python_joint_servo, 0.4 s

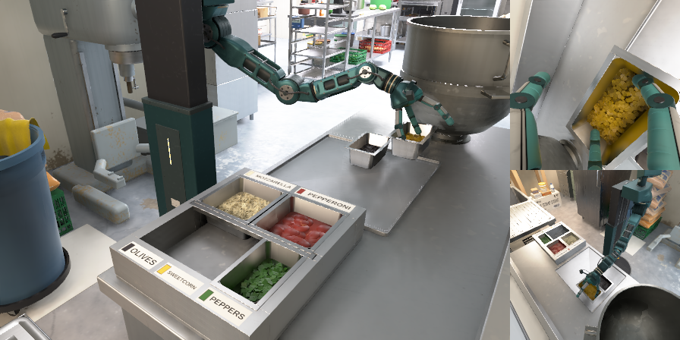R joints 77 53 61 -20 -42 -161, 197 -725 1004, -1 -58 -82, 1 82 -58, 136, tips 0 -82 152, 63 37 156, -64 37 156. Torso joints 618. Base. Camera -985 -977 1446, 71 53 -46, 60 -80 -1
arm.servo_j([1.348, 0.927, 1.071, -0.355, -0.725, -2.808])
arm.gripper.move(0.136)
arm.move_thumb(0.000, -0.082, 0.152)
arm.move_index(0.063, 0.037, 0.156)
arm.move_middle(-0.064, 0.037, 0.156)
torso.move(0.618)
base.move(0.000, 0.000, 0.000)

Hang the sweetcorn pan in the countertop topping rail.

arm.servo_j([1.254, 0.795, 1.515, -0.376, -1.046, -2.857])
arm.gripper.move(0.148)
arm.move_thumb(0.000, -0.083, 0.152)
arm.move_index(0.091, 0.053, 0.141)
arm.move_middle(-0.092, 0.054, 0.141)
